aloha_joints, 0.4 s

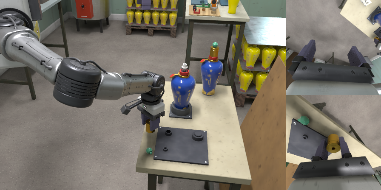R joints 87 62 -112 104 82 -66 18, 477 -371 64, 0 0 -100, -43 90 0, 35. L joints 109 24 -93 85 107 -97 61, 557 89 379, 0 0 -100, 0 -100 0, 94. Torso joints 253. Camera 258 -1183 724, 19 82 -54, 97 -23 0
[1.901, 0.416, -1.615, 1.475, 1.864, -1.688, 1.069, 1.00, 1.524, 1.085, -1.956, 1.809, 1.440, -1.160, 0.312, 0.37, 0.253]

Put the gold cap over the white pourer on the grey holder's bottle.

[1.903, 0.416, -1.614, 1.474, 1.865, -1.690, 1.069, 1.00, 1.655, 1.014, -1.898, 1.774, 1.565, -1.312, 0.573, 0.31, 0.252]
